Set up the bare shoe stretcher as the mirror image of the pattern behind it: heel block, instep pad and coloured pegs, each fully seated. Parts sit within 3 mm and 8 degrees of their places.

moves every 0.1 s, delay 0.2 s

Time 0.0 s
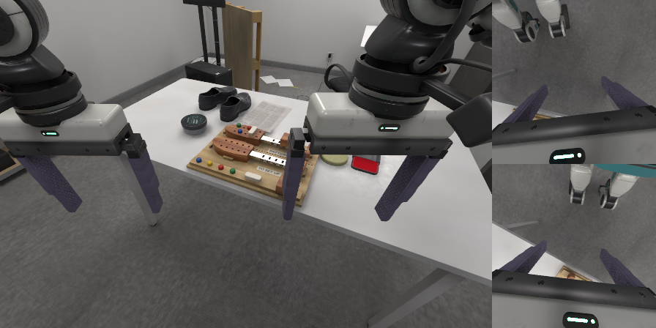C541 R533566300500600500400500501128e605510282 L446573308500600500400500501128e381518272

hold
B503500496
B512500484
B524499468
R501501502 B536498454
L502501502 B544498444
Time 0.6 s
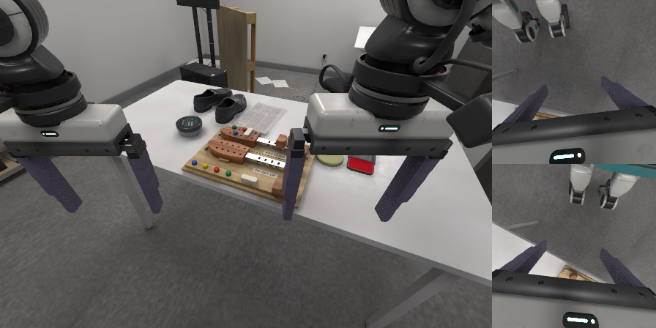C541 R533566300500600500400500501128e604510283 L446573308500600500400500501128e380518270

B549498436
R501500500 B552497432
B552496432
B549497436
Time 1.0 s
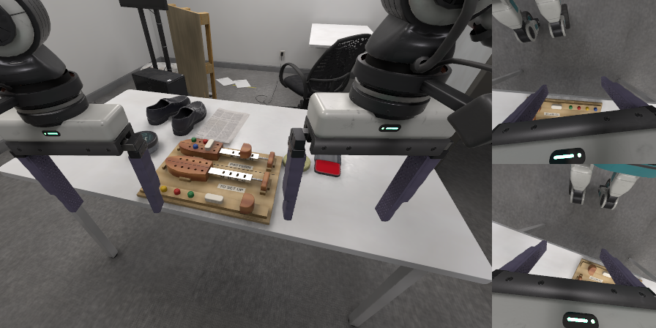C541 R533566300500600500400500501128e605510282 L446573308500600500400500501128e381518273

B542498443
B534498454
B524499468
B513500483
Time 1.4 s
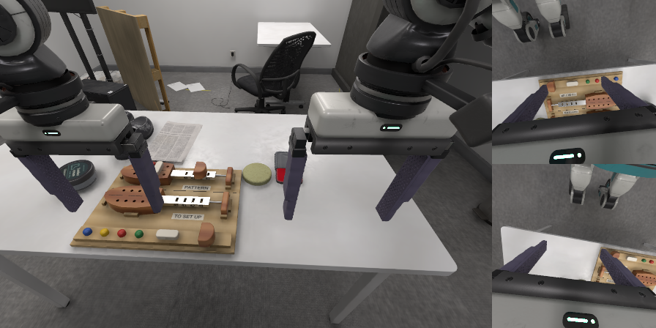C541 R533566300500600500400500501128e604510282 L446573308500600500400500501128e380518268

R498500499
L498499498
hold
hold
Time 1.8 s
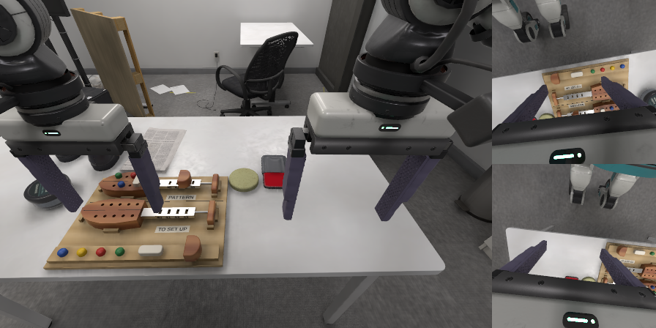C541 R533566300500600500400500501128e605510282 L446573308500600500400500501128e381518273

hold
hold
hold
L504506501500500500460
L510513503500500500460
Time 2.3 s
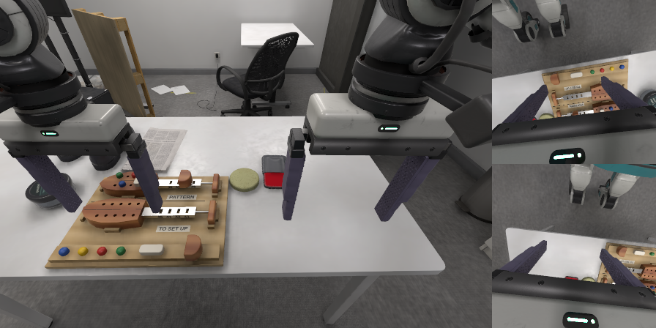C541 R533566300500600500400500501128e605510282 L446573308500600500400500501128e381518272

L517522505500500500460
L522530507
L526536508500499500460
L528540508500499500460
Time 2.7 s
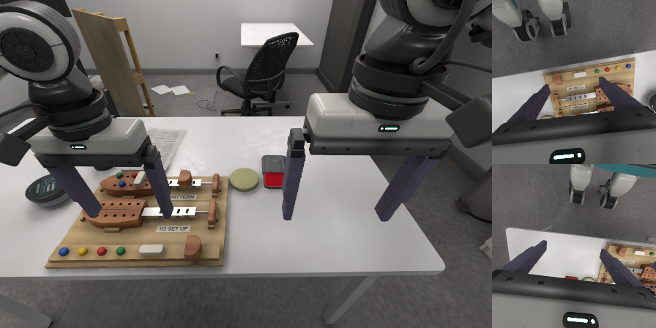C541 R533566300500600500400500501128e605510282 L451581310500600500400500500107e384520276

L528542508501499499476e522512521
L526543507
L521541506
L515538505
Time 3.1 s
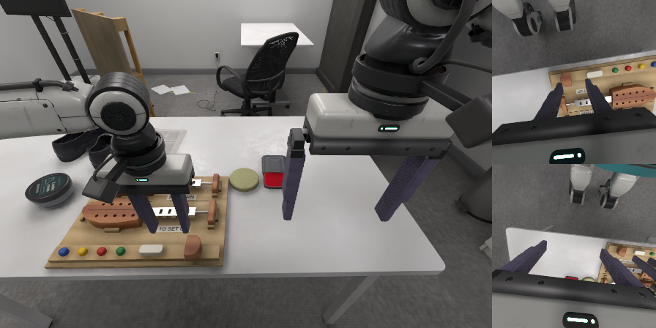C541 R533566300500600500400500501128e605510282 L463599313500600500400500499054e393525286

L509529504
L504519501500500500500
L501509500
hold
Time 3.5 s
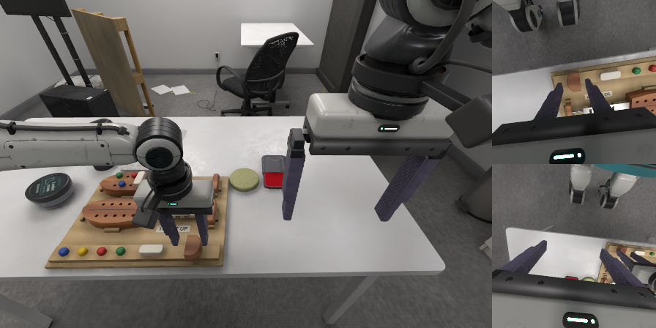C541 R533566300500600500400500501128e605510282 L469614315500600500400500499054e399533291

hold
hold
L500508501
L501516502
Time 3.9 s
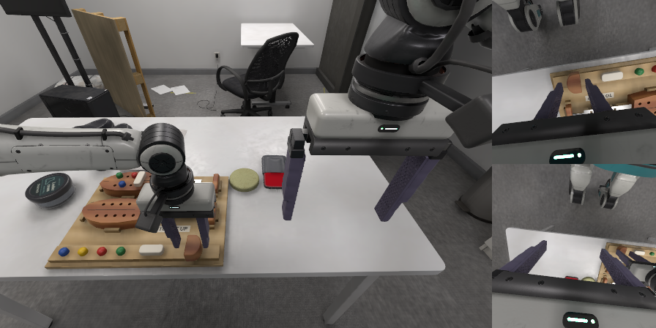C541 R533566300500600500400500501128e605510282 L469615315500600500400500499054e400534292

L501517502
L500513501
L500507500
hold
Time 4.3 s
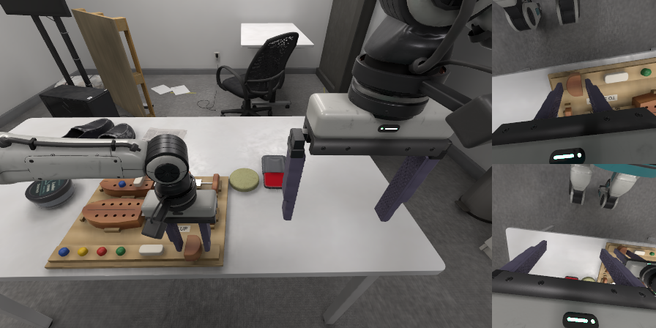C541 R533566300500600500400500501128e605510282 L470621316500600500400500499054e400537292

hold
hold
L499500500500500500463
hold
L500500500
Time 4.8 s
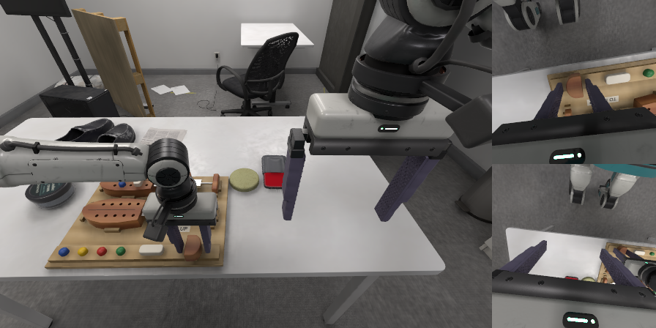C541 R533566300500600500400500501128e605510282 L470622316500600500400500499054e401538292

hold
hold
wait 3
Re500500500 L500495500e500494500
L500488501
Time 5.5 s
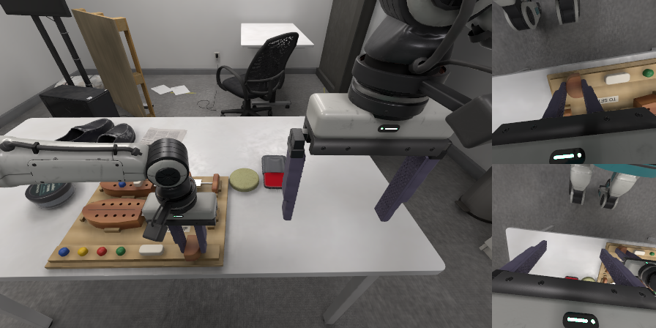C541 R533566300500600500400500501128e605510282 L469623316500600500400500499035e400538292

L498482504
L494479511
L486484523
L480491534
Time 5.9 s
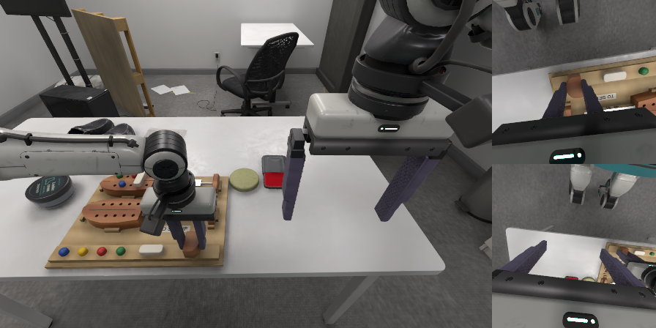C541 R533566300500600500400500501128e605510282 L469618317500600500400500499035e400535292

L478496539
L478500540
L481502534e502500501
L485503527e505499503
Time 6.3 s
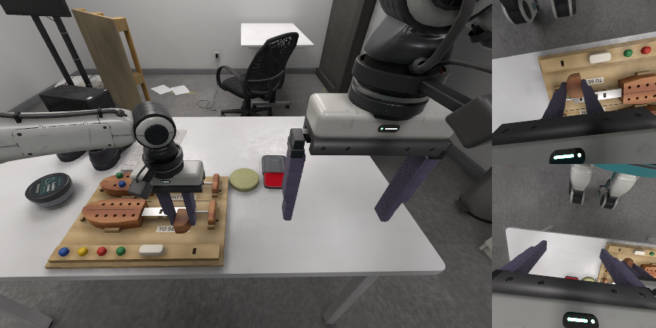C541 R533566300500600500400500501128e605510282 L461613330500600499400500499035e399534291

L491506517
L495508508
L498506503
hold
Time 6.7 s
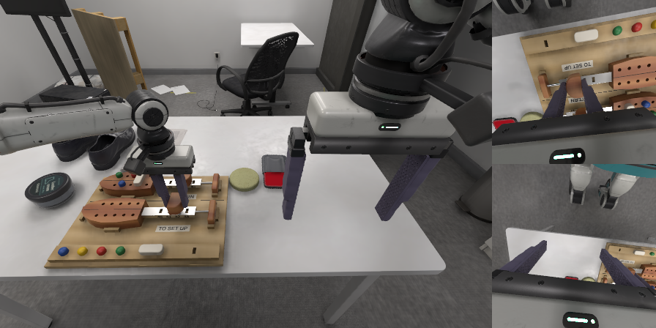C541 R533566300500600500400500501128e605510282 L455614342500600499400500499035e400534292

hold
hold
L500502500
L500504500
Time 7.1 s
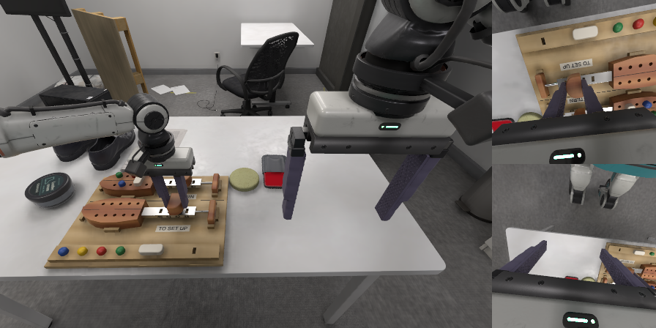C541 R533566300500600500400500501128e605510282 L454616343500600500400500499035e400535292

L500506500
L500506500
hold
hold
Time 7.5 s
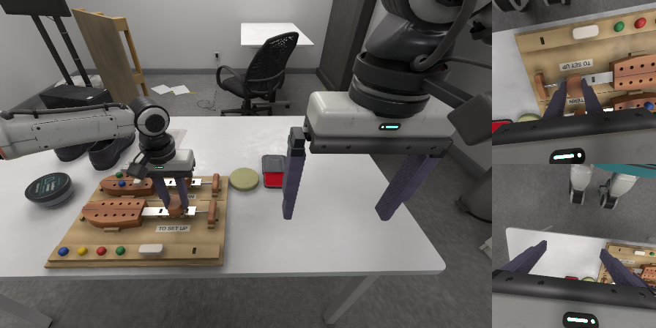C541 R533566300500600500400500501128e605510282 L454617343500600500400500499035e401536292

hold
L500506499
L500509499
L500510499
L500510499
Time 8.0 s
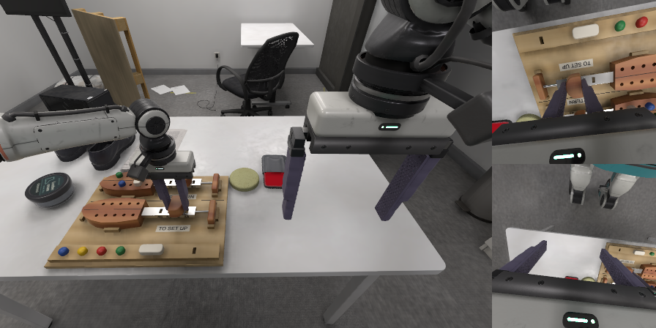C541 R533566300500600500400500501128e605510282 L454619343500600500400500499035e401536293

L500509499
L500508499
L500504499
L500500499
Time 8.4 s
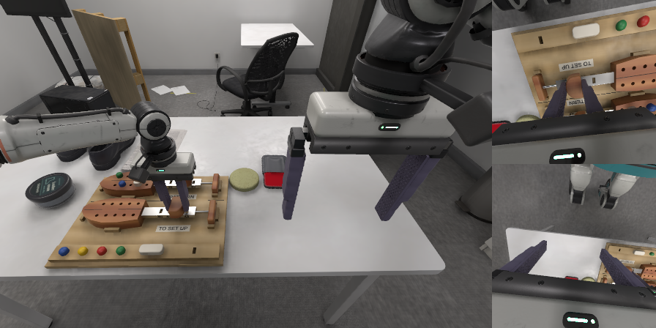C541 R533566300500600500400500501128e605510283 L454619343500600500400500499035e401537293

L500499499
hold
hold
hold
L500499500500499500535
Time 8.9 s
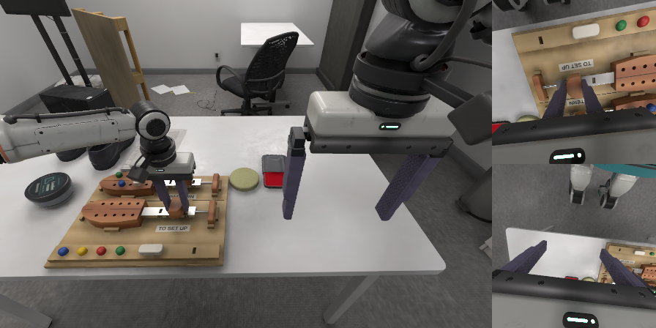C541 R533566300500600500400500501128e605510282 L454619343500600500400500499035e401537292

hold
hold
hold
hold
hold
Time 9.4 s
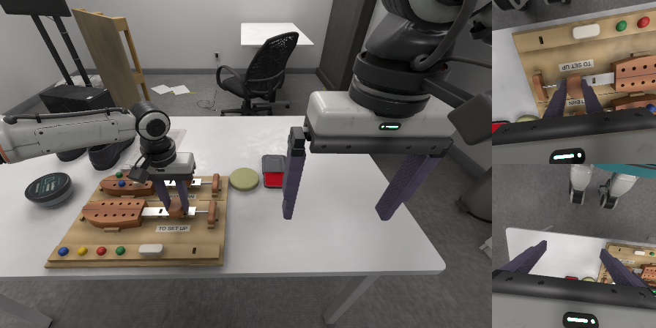C541 R533566300500600500400500501128e605510282 L454619343500600500400500498043e401537292

L500500500
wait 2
L500494500
L500487499
L498480494
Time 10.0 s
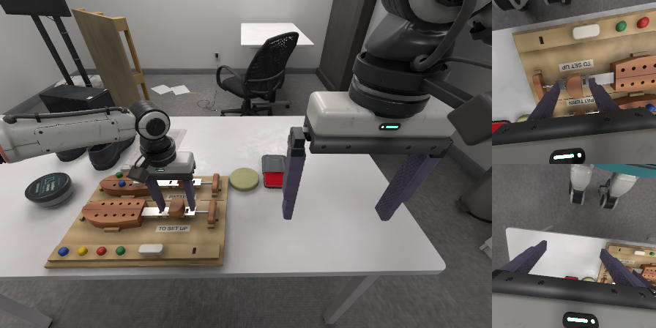C541 R533566300500600500400500501128e605510282 L454619343500600500400500498070e401537292

L495478487
L490485474e480489486
L486496462e472493479
L484502457e472498477
